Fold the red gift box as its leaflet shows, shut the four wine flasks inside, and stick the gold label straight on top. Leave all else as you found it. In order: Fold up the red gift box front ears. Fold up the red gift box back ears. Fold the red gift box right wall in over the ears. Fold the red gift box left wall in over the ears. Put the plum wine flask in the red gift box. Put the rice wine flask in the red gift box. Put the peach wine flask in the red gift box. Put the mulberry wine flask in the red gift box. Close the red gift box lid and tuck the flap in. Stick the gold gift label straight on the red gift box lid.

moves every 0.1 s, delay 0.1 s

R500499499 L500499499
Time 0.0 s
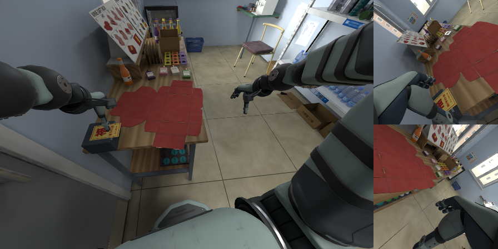C552 R555592347500600499473501596081t513490603i518589604m503590605r489590602e549504268 L435577316500600499527499404081t513510603i518411604m503411605r489410602e417507230

R500496499 L500497499
R500490499e500491501 L500490499e500491501
R500481499e500482501 L500481499e500482501
R500476499e500477501 L500475499e500477501
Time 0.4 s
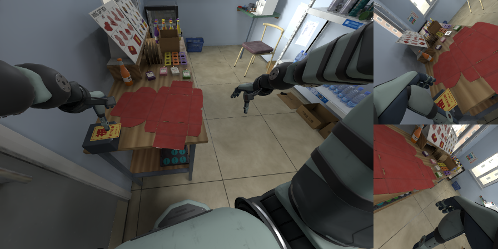C552 R555592347500600499473501596081t513490603i518589604m503590605r489590602e549505268 L435577316500600499527499404081t513510603i518411604m503411605r489410602e418508230

R500476498e500478501 L500477498e500478501
R500480499e500479503 L500480499e500479502
R500488499e500485504 L500488499e499485503
hold
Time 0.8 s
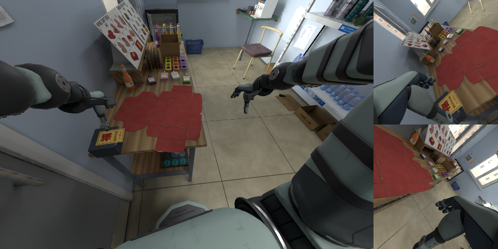C552 R555592347500600499473501596081t513490603i518589604m503590605r489590602e549504268 L435577316500600499527499404081t513510603i518411604m503411605r489410602e418508230

hold
hold
R500498499
hold
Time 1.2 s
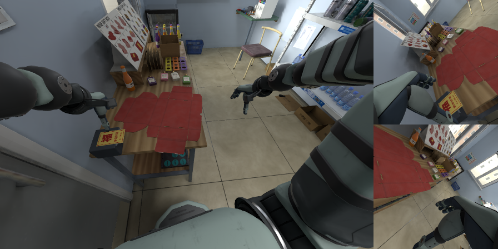C552 R555593347500600499473501596081t513490603i518589604m503590605r489590602e549504268 L435577316500600499527499404081t513510603i518411604m503411605r489410602e417507230

B500499501
B499496503
B499491506
B498486510
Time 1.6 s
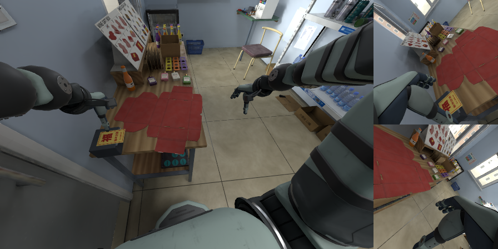C552 R555592347500600499473501596081t513490603i518589604m503590605r489590602e549504268 L436578316500600499527499404081t513510603i518411604m503411605r489410602e418507230

B498481514
B497476518
B496472521
B496467524
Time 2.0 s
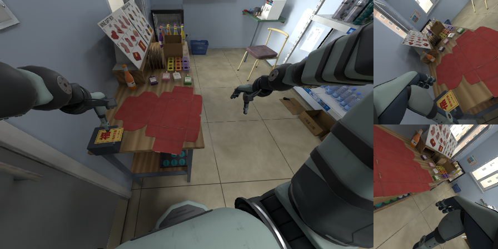C552 R555592347500600499473501596081t513490603i518589604m503590605r489590602e548504268 L436577316500600499527499404081t513510603i518411604m503411605r489410602e416507231

B496463527
B495459530
B494455534
B495451536
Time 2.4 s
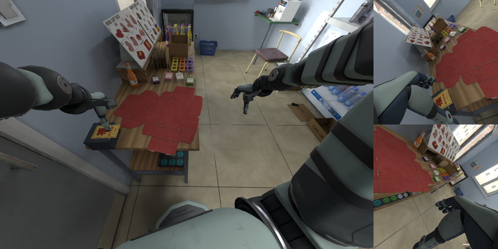C552 R555592347500600499473501596081t513490603i518589604m503590605r489590602e549504268 L436577316500600499527499404081t513510603i518411604m503411605r489410602e418507230

B495447539
B494443541
B493441543
B493438545
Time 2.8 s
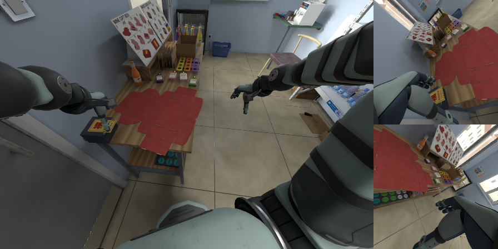C552 R555592347500600499473501596081t513490603i518589604m503590605r489590602e547504267 L436578316500600499527499404081t513510603i518411604m503411605r489410602e415507231

B494435548
B494432550
B493431551
B493430551
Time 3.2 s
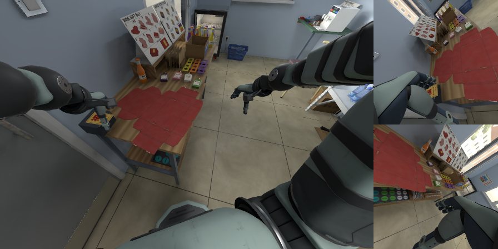C552 R555592347500600499473501596081t513490603i518589604m503590605r489590602e546504267 L435577316500600499527499404081t513510603i518411604m503411605r489410602e414507232

B493428553
B493427554
B493426555
B493426554
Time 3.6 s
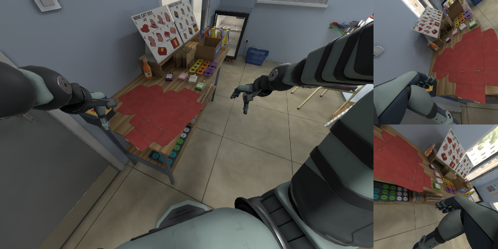C552 R555592347500600499473501596081t513490603i518589604m503590605r489590602e546504267 L435577316500600499527499404081t513510603i518411604m503411605r489410602e414507232

B493425554
B493426554
B493427554
B493428553
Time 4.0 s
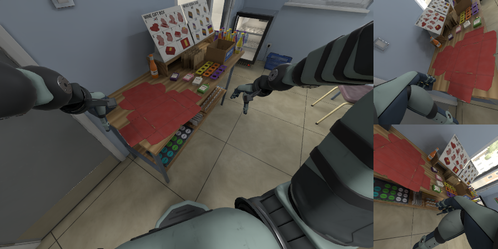C552 R555593347500600499473501596081t513490603i518589604m503590605r489590602e546504267 L435577316500600499527499404081t513510603i518411604m503411605r489410602e413507232

B493429552
B493430552
B494432550
B494434548
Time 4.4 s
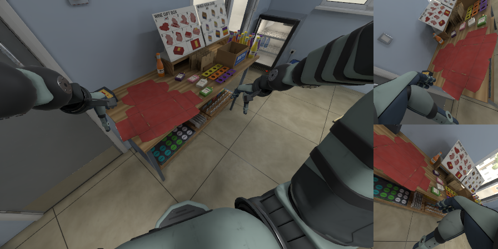C552 R555593347500600499473501596081t513490603i518589604m503590605r489590602e546504267 L435577316500600499527499404081t513510603i518411604m503411605r489410602e414507232

B494437546
B493440544
B494443542
B494446540
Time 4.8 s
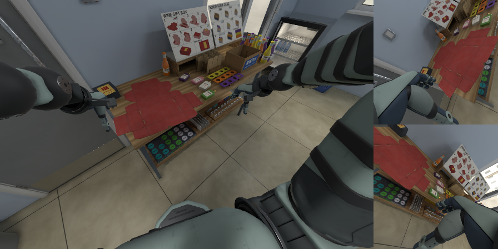C552 R555593347500600499473501596081t513490603i518589604m503590605r489590602e546504267 L435577316500600499527499404081t513510603i518411604m503411605r489410602e414507231

B495449537
B495453535
B495457532
B495462528
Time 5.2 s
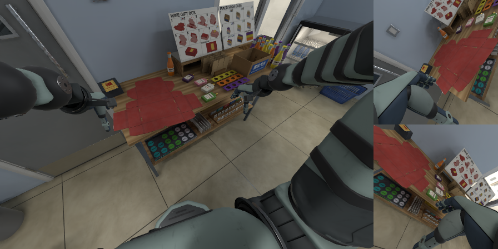C552 R555593347500600499473501596081t513490603i518589604m503590605r489590602e547504268 L435577316500600499527499404081t513510603i518411604m503411605r489410602e415507231

B496466525
B496470522
B496475519
B497479515
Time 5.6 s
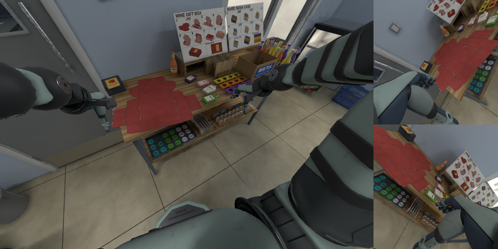C552 R555593347500600499473501596081t513490603i518589604m503590605r489590602e548504268 L435577316500600499527499404081t513510603i518411604m503411605r489410602e416507230

B498484512
B499489508
B499494505
B502498502
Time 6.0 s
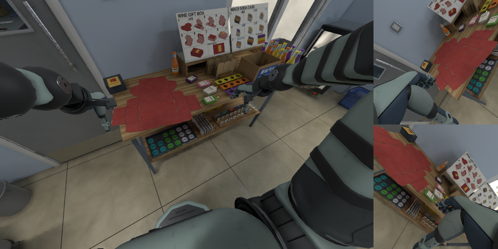C552 R555593347500600499473501596081t513490603i518589604m503590605r489590602e548504268 L435577316500600499527499404081t513510603i518411604m503411605r489410602e416507230

B508500500
B518500499
B529500499
B539500499
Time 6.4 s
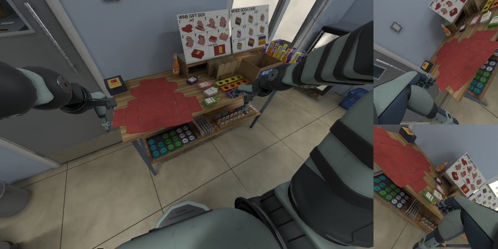C552 R555592348500600500473500596081t513490603i518589604m503590605r489590602e549504269 L435577316500600500527500404081t513510603i518411604m503411605r489410602e417507231

B546500499
B552500499
B556500499
B558500498
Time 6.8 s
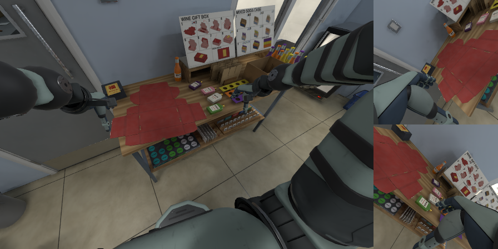C552 R555593347500600499473501596081t513490603i518589604m503590605r489590602e550504266 L435577316500600499527499404081t513510603i518411604m503411605r489410602e418507228

B558500498
B556500499
B551500499
B545500499
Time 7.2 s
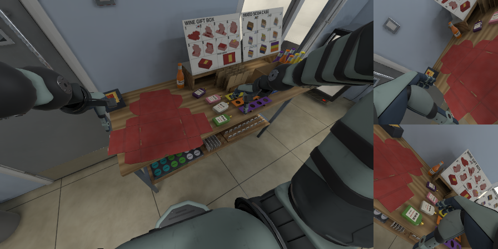C552 R555593347500600499473501596081t513490603i518589604m503590605r489590602e550503265 L436578316500600499527499404081t513510603i518411604m503411605r489410602e418507227

B538500499
B529500499
B519500499
hold
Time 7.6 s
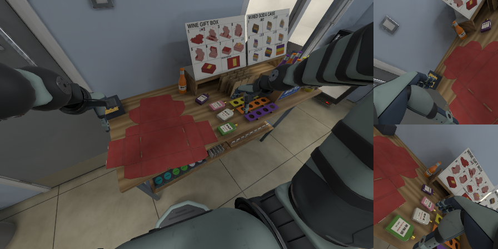C552 R555593346500600499473501596081t513490603i518589604m503590605r489590602e549503267 L436577315500600499527499404081t513510603i518411604m503411605r489410602e418507229

hold
hold
hold
hold
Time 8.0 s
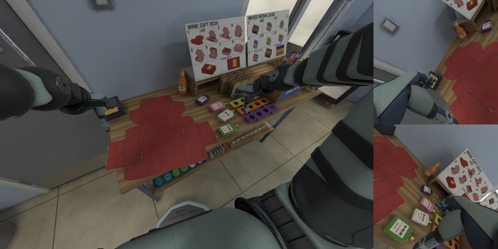C552 R555592347500600500473500596081t513490603i518589604m503590605r489590602e549503268 L436577316500600499527499404081t513510603i518411604m503411605r489410602e417507230

hold
hold
hold
hold
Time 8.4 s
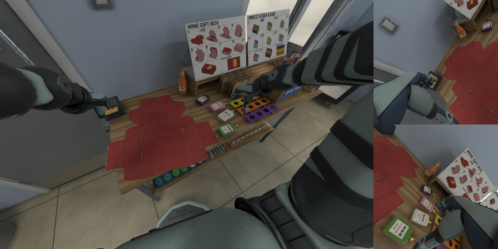C552 R555593347500600499473501596081t513490603i518589604m503590605r489590602e549504268 L435578316500600499527499404081t513510603i518411604m503411605r489410602e417507230

hold
Li499500500m500510501r500506501
Li497500500m500537490r500528499
Li496500500m501550470r501552479
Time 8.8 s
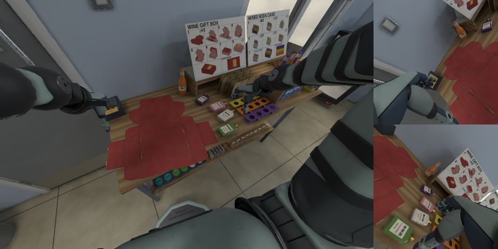C552 R555593347500600499473501596081t513490603i518589604m503590605r489590602e549504268 L435577316500600499527499404081t513510603i517411604m503416606r489414603e417507230

Li496500500m502538462r502548457
Lm502517470r500527459
Lm501504486r501506474
Lm500502494
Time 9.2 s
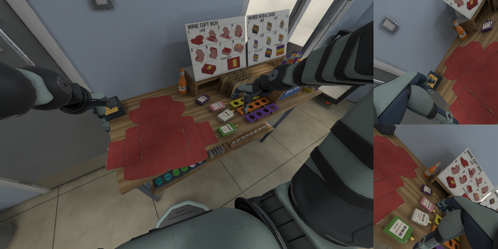C552 R555593347500600499473501596081t513490603i518589604m503590605r489590602e549504268 L435577316500600499527499404061t513510603i513412604m505463568r491467562e417507230

Lm500501496r501500496
Lm500500497
Ri498500500m500490501r500495501 L500500499
Ri497500500m500463490r500472498
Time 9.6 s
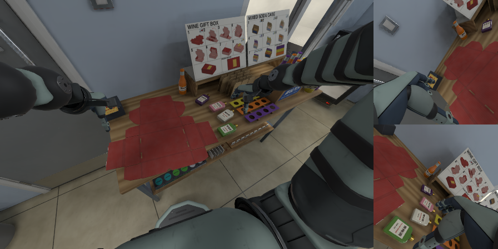C552 R555593347500600499473501596081t513490603i518589604m503589605r489590602e549504268 L435577316500600499527499404060t513511603i513412604m505464563r492467556e417507230

Ri496500500m501450470r501448478
Ri497500500m502462462r502453460
Rm502483470r501474458
Ri499500500m501496486r501493476
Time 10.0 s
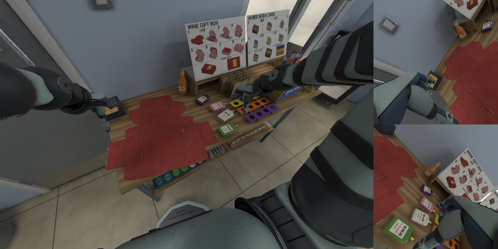C552 R555593347500600499473501596062t513490603i514589604m505539574r491536574e549504268 L435578316500600499527499404060t513511603i513412604m505463562r492467556e417507230

Rm500498494
Rm500499496r500500496
R499500499500499500500t500503501i500497501m500500497 Lt500497501i500503501
R498501498500498500500t500506501i500494501e497501503 L500502498500502500500t500494501i500507500e493503502
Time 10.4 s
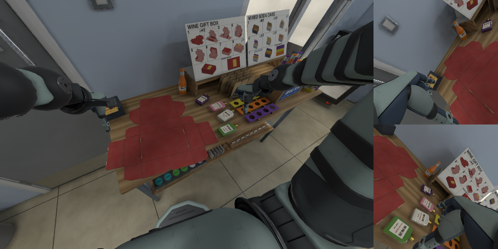C552 R555593347500600499473501596061t513489603i513589604m505536563r492534557e549504268 L435578316500600499527499404060t513511603i513412604m505463562r492467556e417507230

R496503496500496500500t500509500i500491499r500500499e494502505 L499505496501505500500t500491500i500510496e485507502
R494505493501493501500t500510495i500490494e492502507 L498509494501508500500t500490495i500510491e477511501
R491508491501489501500t500511490i500490490e493503509 L498512493501511499500t500489490i500509488e471516501
R488511488501485501500t500511487i500491488e496504512 L498516491501514499500t500489487i500508490e465521500
